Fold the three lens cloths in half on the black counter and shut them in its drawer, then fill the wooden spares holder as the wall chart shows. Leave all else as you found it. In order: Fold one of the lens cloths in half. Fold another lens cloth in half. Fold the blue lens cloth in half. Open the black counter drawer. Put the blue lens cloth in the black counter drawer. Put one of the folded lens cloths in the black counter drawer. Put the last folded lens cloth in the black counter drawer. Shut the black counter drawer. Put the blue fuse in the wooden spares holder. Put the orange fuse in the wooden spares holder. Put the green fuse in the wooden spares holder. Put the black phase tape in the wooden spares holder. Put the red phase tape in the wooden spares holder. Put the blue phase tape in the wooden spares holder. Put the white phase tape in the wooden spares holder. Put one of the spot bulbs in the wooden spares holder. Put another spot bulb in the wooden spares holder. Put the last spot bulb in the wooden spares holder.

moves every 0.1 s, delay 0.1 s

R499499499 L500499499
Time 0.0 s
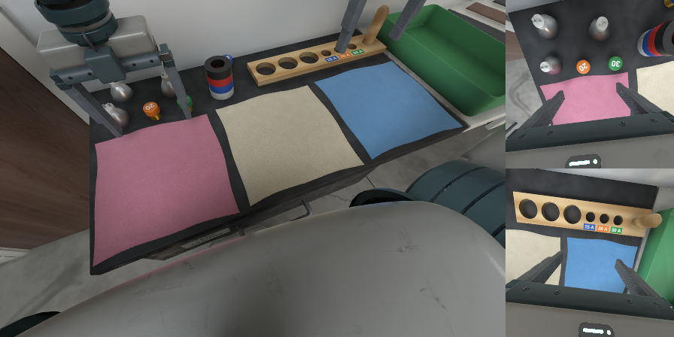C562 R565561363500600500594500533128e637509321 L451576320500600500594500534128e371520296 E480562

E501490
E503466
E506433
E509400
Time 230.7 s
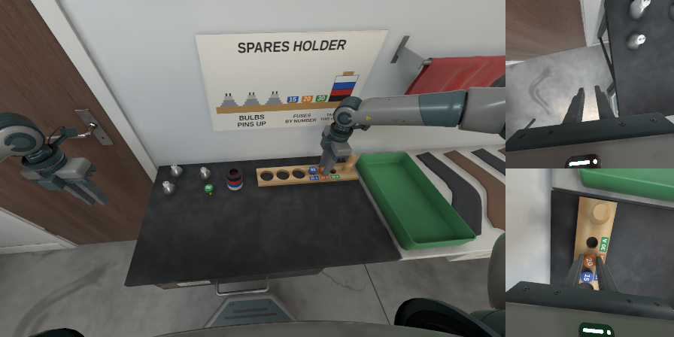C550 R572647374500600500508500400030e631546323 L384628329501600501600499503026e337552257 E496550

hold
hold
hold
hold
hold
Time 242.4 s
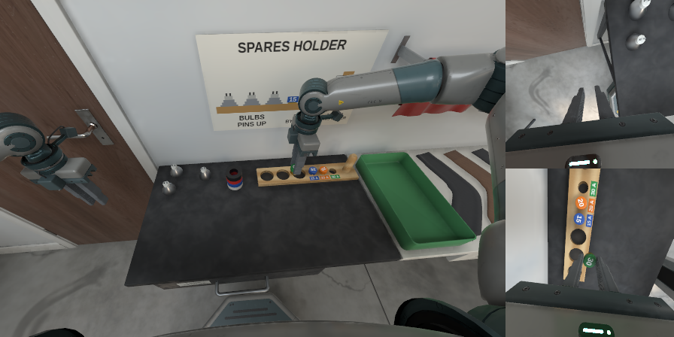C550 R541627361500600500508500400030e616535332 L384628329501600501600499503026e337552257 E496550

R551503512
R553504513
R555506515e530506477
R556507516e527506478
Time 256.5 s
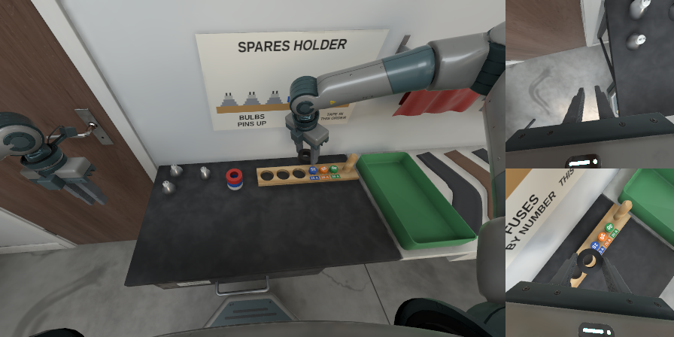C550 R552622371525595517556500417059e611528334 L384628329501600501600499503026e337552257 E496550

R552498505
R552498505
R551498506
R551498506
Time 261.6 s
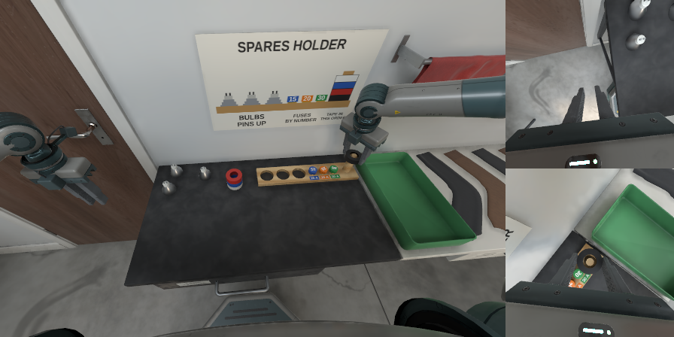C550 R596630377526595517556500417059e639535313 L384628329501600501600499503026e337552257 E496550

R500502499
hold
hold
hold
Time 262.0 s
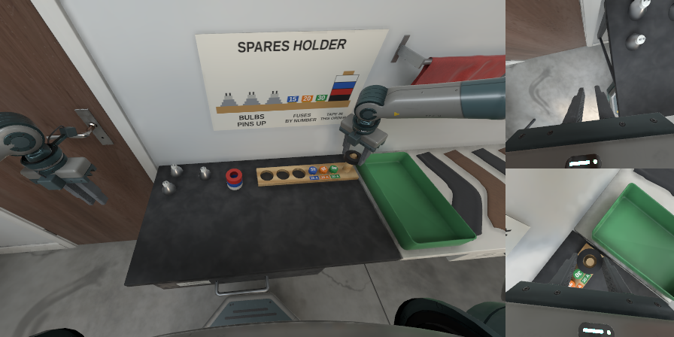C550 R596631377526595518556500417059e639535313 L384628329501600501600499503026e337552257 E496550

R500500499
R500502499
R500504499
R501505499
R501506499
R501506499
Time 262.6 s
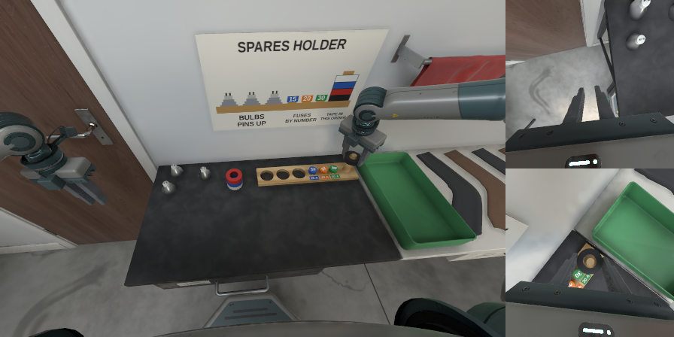C550 R596632377526595518556500417059e639536314 L384628329501600501600499503026e337552257 E496550

R500506499
R500506499
R500506499
R500506499
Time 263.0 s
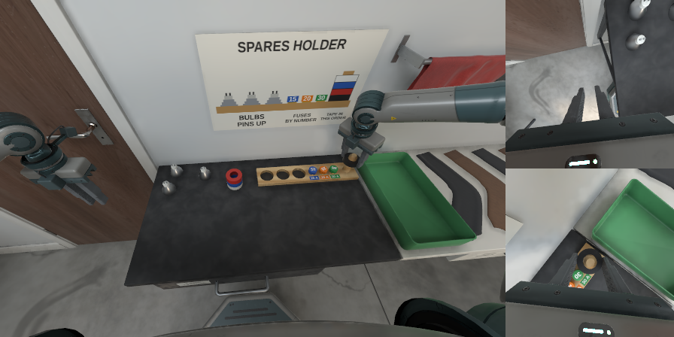C550 R596635377526595518556500417059e639537314 L384628329501600501600499503026e337552257 E496550

R500506499
R500506499
R500506499
R501506499
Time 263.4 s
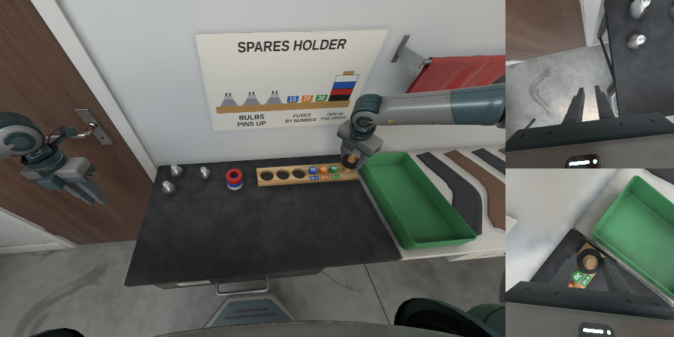C550 R596637377526595518556500417059e639538315 L384628329501600501600499503026e337552257 E496550

R501506499
R501506499
R500506499
R500507499
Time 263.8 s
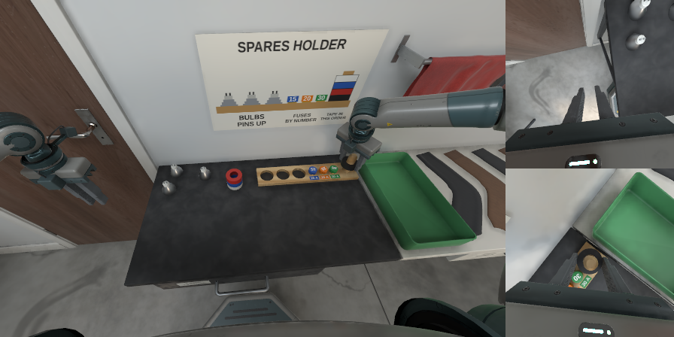C550 R596639377526595518556500417059e638540315 L384628329501600501600499503026e337552257 E496550

R500507499
R501506499
R501506499
R500506499
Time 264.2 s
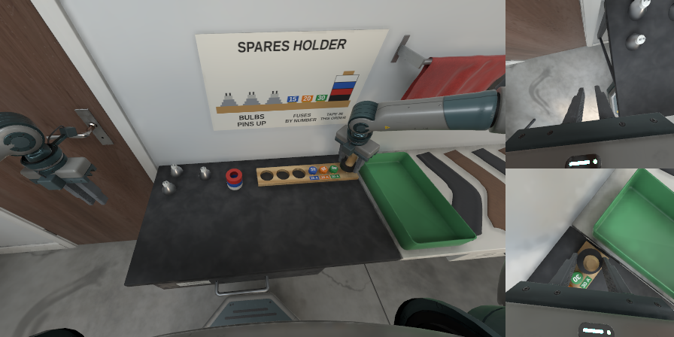C550 R596642377526595518556500417059e638541315 L384628329501600501600499503026e337552257 E496550

R500506499
R500506499
R501506499
R501506499
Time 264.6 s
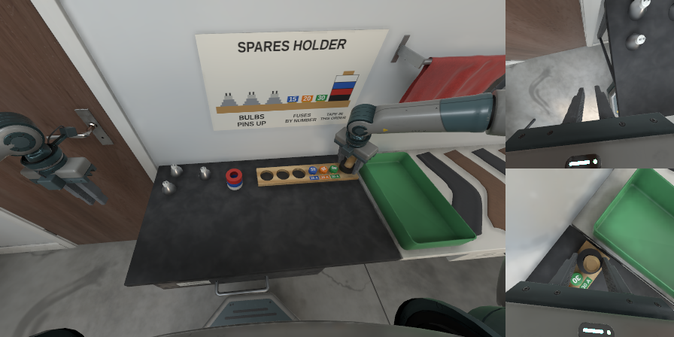C550 R596644377526595518556500417059e638542316 L384628329501600501600499503026e337552257 E496550

R500506499500500501500
R500506499e497501503
R500506499
R500499499
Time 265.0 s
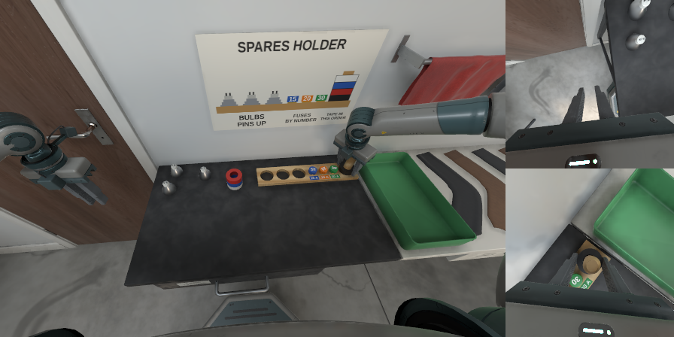C550 R596646377525595518556500417059e637543316 L384628329501600501600499503026e337552257 E496550

hold
hold
hold
hold
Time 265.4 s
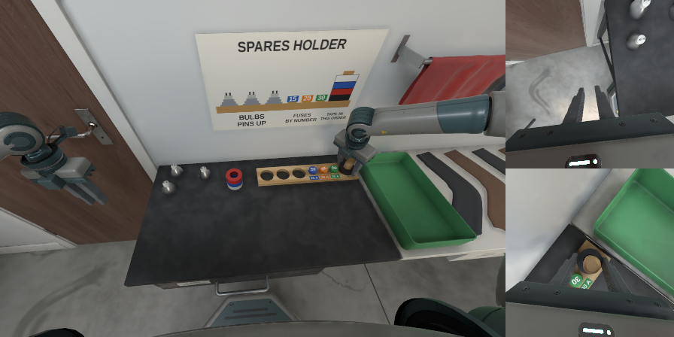C550 R596646377525595518556500417059e637542316 L384628329501600501600499503026e337552257 E496550

hold
R501499499500500500517
hold
hold
hold
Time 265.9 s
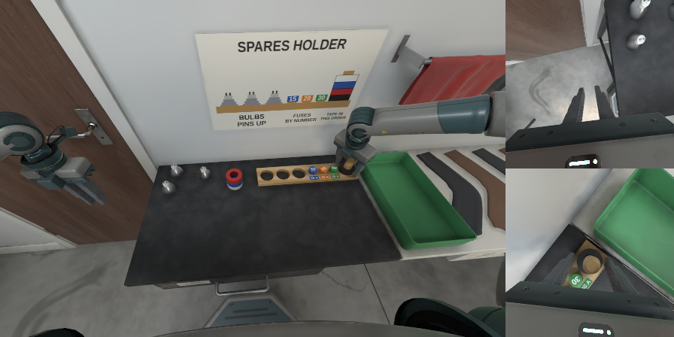C550 R596646377525595518556500417076e637542316 L384628329501600501600499503026e337552257 E496550

R500499499
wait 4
R500500499
hold
hold
R500499499
hold
hold
R500497500500500500504
R500494500
R500489500
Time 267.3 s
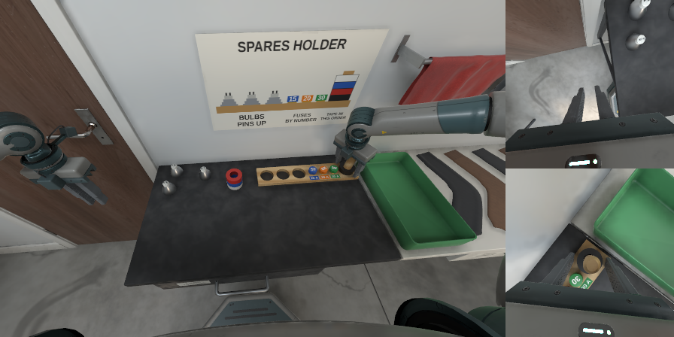C550 R596646377525595517556500417078e637542316 L384628329501600501600499503026e337552257 E496550

R500484499
R501478499
R501472499
R501464498500500499500
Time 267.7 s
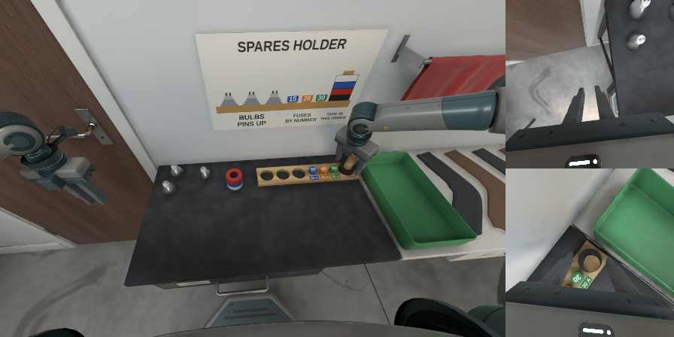C550 R596642377525595517556500417080e638540315 L384628329501600501600499503026e337552257 E496550

R499459497
R496460496
R493467495
R486478494
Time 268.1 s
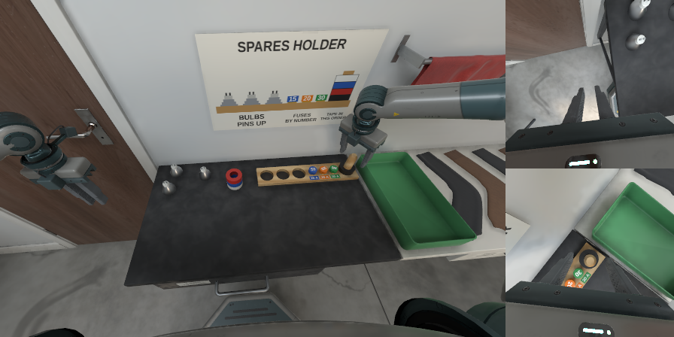C550 R596629377526595518556500417080e639535313 L384628329501600501600499503026e337552257 E496550

R479488493
R469494493
R461497494
R453497493e470495527
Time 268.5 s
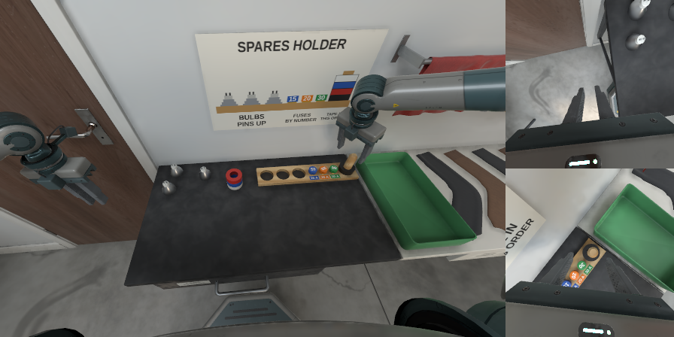C550 R589623375526595518556500417080e637532315 L384628329501600501600499503026e337552257 E496550

R447498493e464494530
R442498493e459494532
R440498493e455495532
R439498493
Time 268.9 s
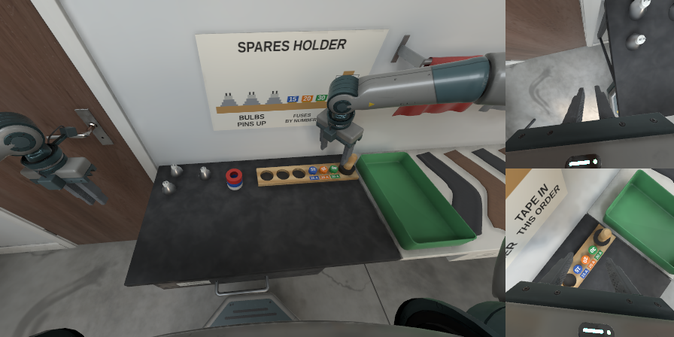C550 R572623373526595517556500417080e626531325 L384628329501600501600499503026e337552257 E496550

R439499492
R441499492
R444499492
R447500493
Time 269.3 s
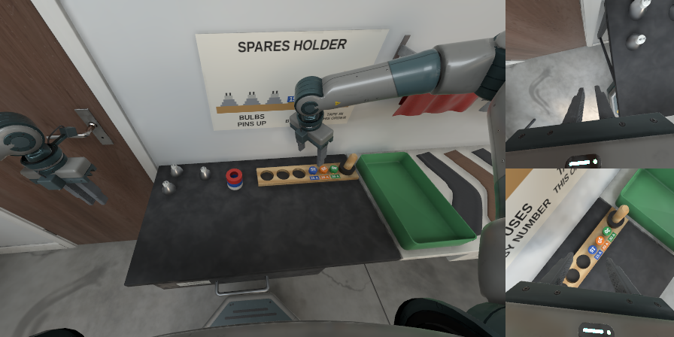C550 R551623371526595517556500417080e610530335 L384628329501600501600499503026e337552257 E496550

R449500493e455500518
R451502493e455500516
R451503492
R450504493
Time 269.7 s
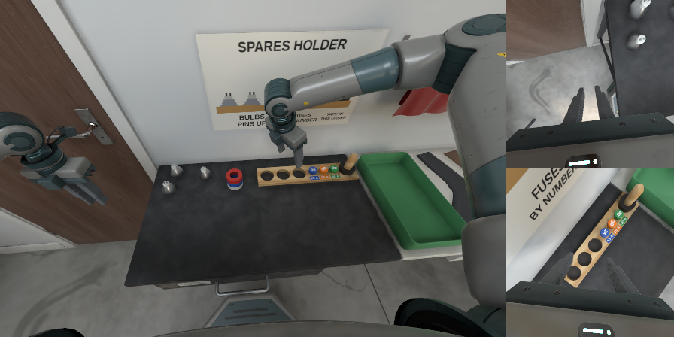C550 R533623369526595517556499417080e594530341 L384628329501600501600499503026e337552257 E496550

R450505492
R450506493
R451508493
R452509493
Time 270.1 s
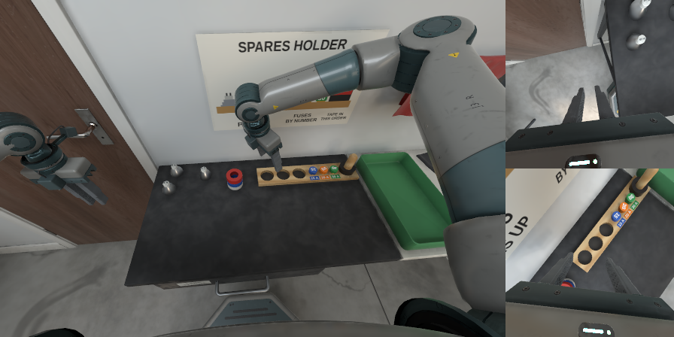C550 R516625367526595517556499417080e578532346 L384628329501600501600499503026e337552257 E496550

R453510493
R456510494
R460511495
R466511497
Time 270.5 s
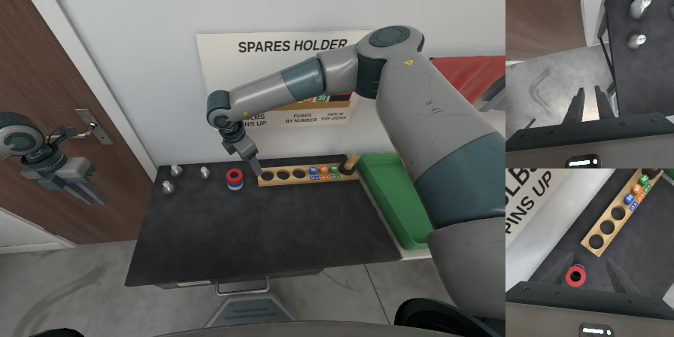C550 R500628365526595517556499417080e562536348 L384628329501600501600499503026e337552257 E496550

R472511497
R478512498
R483512498
R489510499
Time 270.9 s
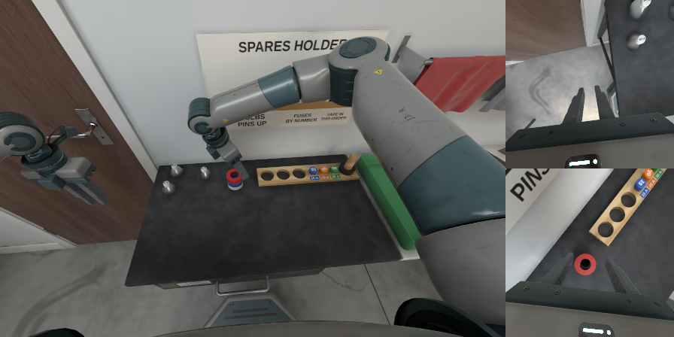C550 R489633364526595517556499417080e551540347 L384628329501600501600499503026e337552257 E496550

R493507499
Re493500499
hold
hold
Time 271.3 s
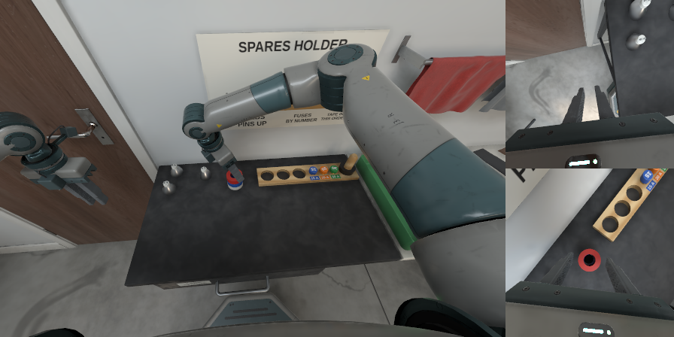C550 R485636364526595517556499417080e548542347 L384628329501600501600499503026e337552257 E496550

hold
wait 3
R502499499
hold
hold
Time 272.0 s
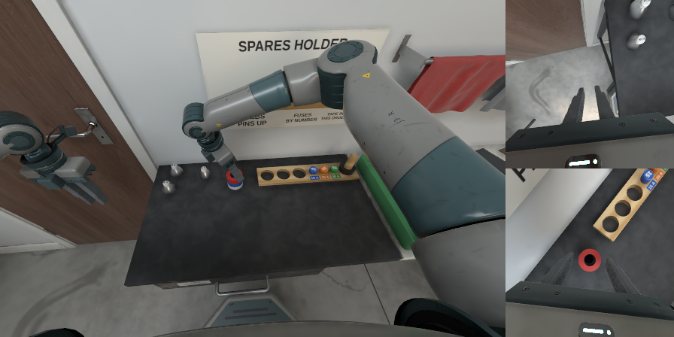C550 R485635364526595517556500417080e548541347 L384628329501600501600499503026e337552257 E496550

hold
R501500499
R501502499
R501505498
R501507498
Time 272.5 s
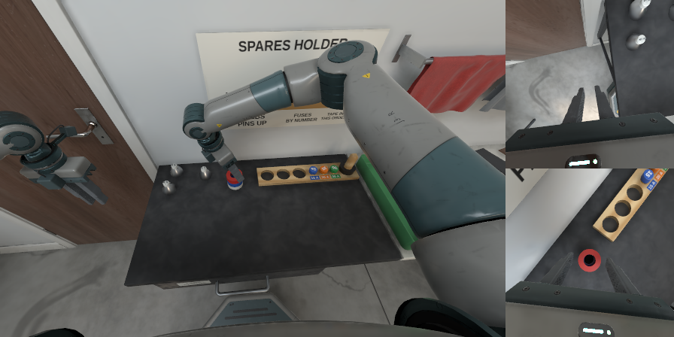C550 R486636364526595517556500417080e548541347 L384628329501600501600499503026e337552257 E496550

R501509499
R501509499
R501509499501499501500
R501508499
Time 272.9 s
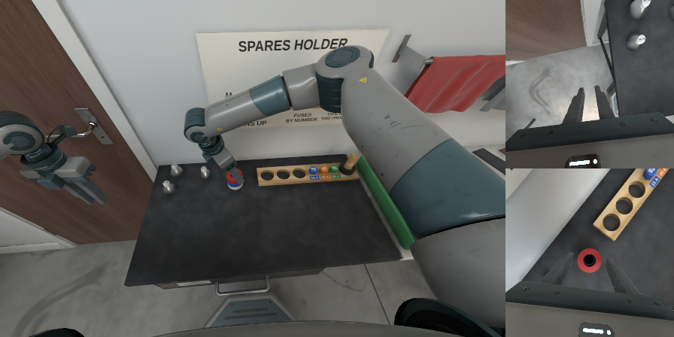C550 R486639364526595517556500417080e547543347 L384628329501600501600499503026e337552257 E496550

R501507499
R501506499
hold
hold
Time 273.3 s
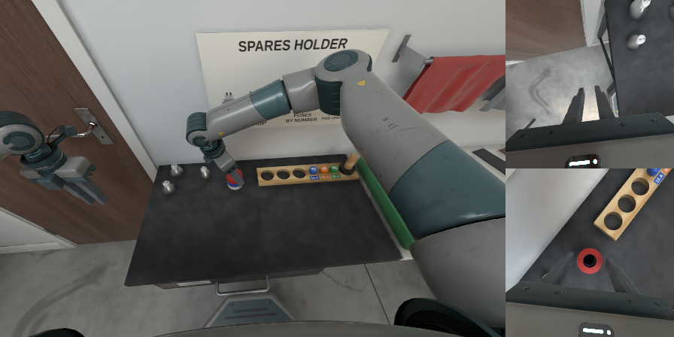C550 R486642364525595518557501418080e548545347 L384628329501600501600499503026e337552257 E496550

hold
hold
R501499499500500500496
hold
R501499499500500500496
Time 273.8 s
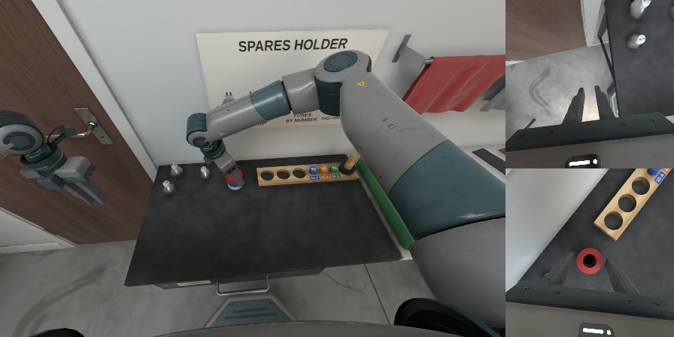C550 R486642364525595518557501418076e547545347 L384628329501600501600499503026e337552257 E496550

R501499499500500500496
R501499499500500500496
R501499499500500500496
R501499499500500500496
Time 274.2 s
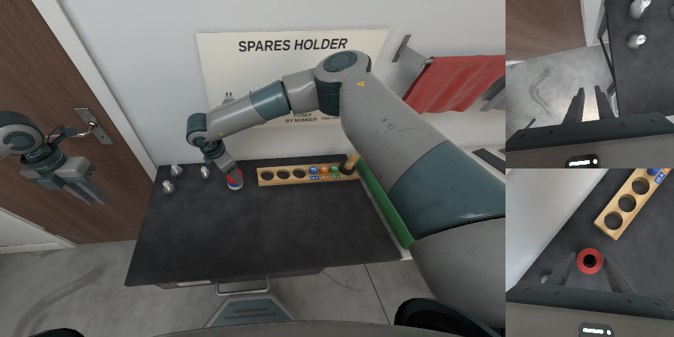C550 R486642364525595518557500418068e547545347 L384628329501600501600499503026e337552257 E496550

R501499499500500500496
R501499500500500500496
R501499500500500500496
R501499499500500500496
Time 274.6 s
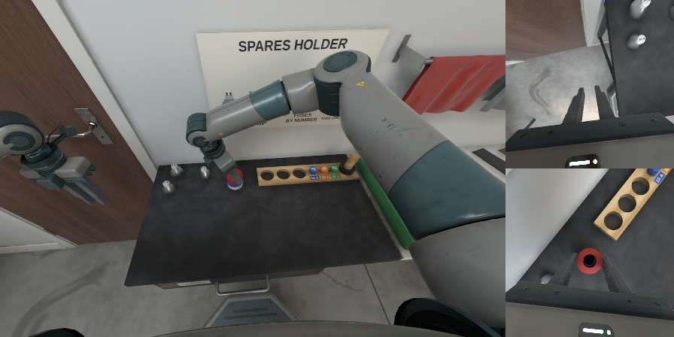C550 R486642364525595518557500418060e547545347 L384628329501600501600499503026e337552257 E496550

R501499499500500501496
hold
R501499499500500500496
hold
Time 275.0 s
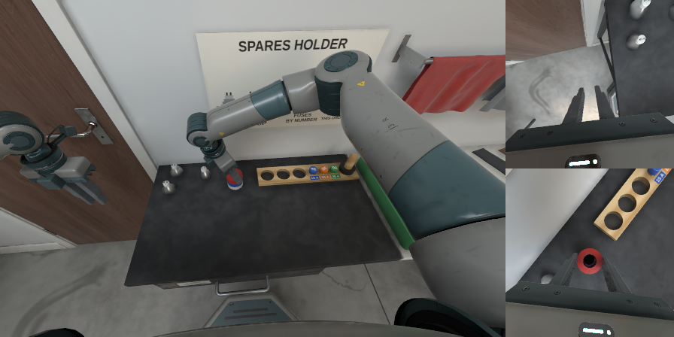C550 R486642364525595518557500418059e548545347 L384628329501600501600499503026e337552257 E496550

hold
hold
R501497499
R502493499
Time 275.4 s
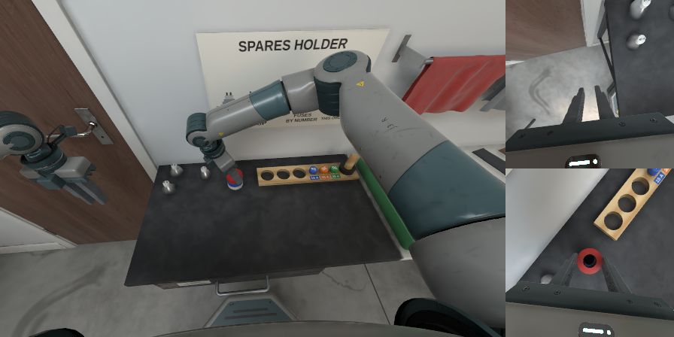C550 R486642364526595518557500418059e547545347 L384628329501600501600499503026e337552257 E496550

R502488499
R504483499
R507481499
R511481500
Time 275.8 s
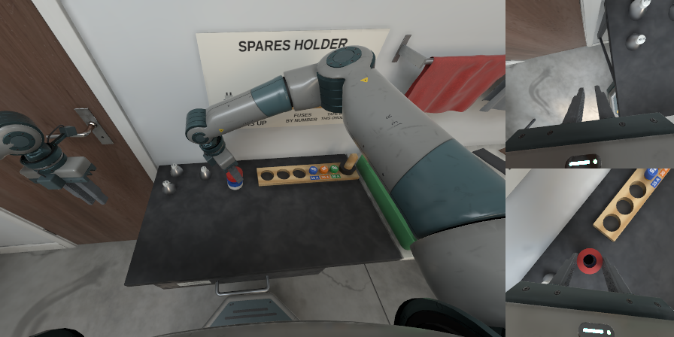C550 R486638364525595518557500418059e548543347 L384628329501600501600499503026e337552257 E496550

R518481501
R526481501
R535480502
R542481503
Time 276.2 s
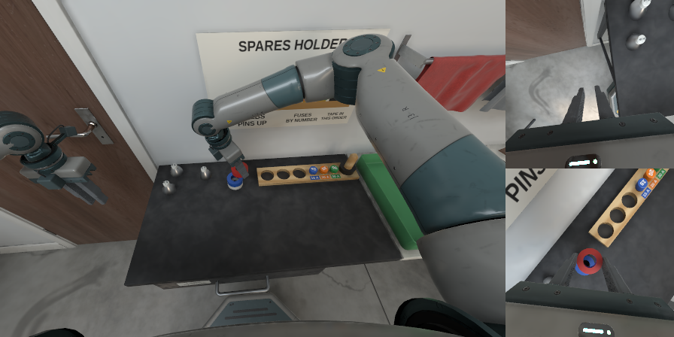C550 R493632364525595518557500418059e554538347 L384628329501600501600499503026e338552257 E496550

R548483504
R553485504
R556487505
R558489505
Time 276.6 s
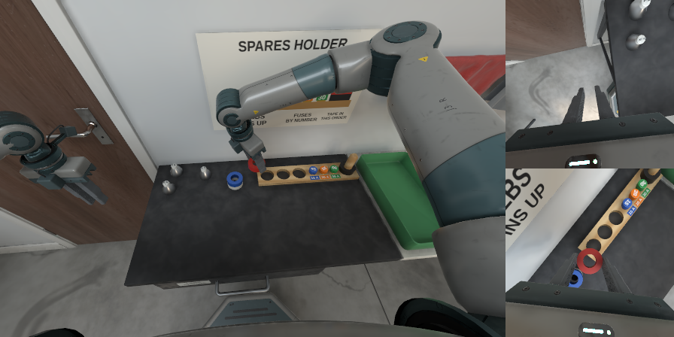C550 R508626366525595518557501418059e569534347 L384628329501600501600499503026e337552257 E496550

R558490505e553489489
R557492504
R555493504
R552495504
